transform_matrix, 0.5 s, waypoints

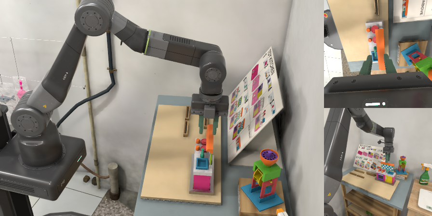R 616 75 218, 0 0 -100, 98 20 0, 30. Base. Camera 803 -1018 1090, -24 78 -58, 95 30 0
matrix: -0.197 0.980 -0.001 0.616 0.980 0.197 0.004 0.075 0.004 0.000 -1.000 0.218; gripper: 0.030
base: 0.000 0.000 0.000

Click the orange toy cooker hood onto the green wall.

matrix: -0.197 0.980 -0.001 0.555 0.980 0.197 0.004 0.024 0.005 0.000 -1.000 0.248
